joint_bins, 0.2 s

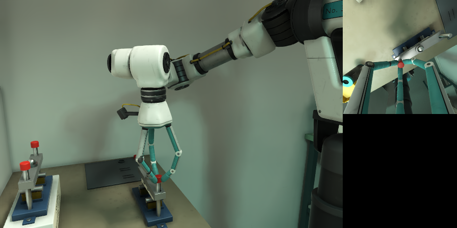R joints 48 54 -54 115 -111 102 24, 395 -210 120, -5 -3 -100, -89 -46 6, 12, tips 0 -10 198, 12 8 199, -10 7 198. Torso joints 439. Base. Camera 582 363 416, -36 -91 -21, -93 36 0

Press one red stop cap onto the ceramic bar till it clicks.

127 128 127 127 126 126 127 31 128 128 128 128 128 128 128 128 128 128 128 128 128
